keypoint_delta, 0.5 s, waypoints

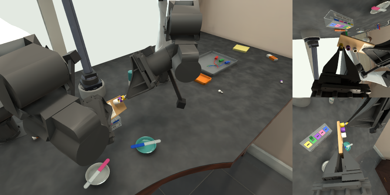R -94 294 336, 38 72 59, 87 -49 3, 8. L -43 312 414, -87 50 -3, -18 -36 -92, 9. Camera 447, 0 61 79, 100 0 0

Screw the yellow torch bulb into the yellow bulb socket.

R500500500508496500494504500 L500500500498496489503504511
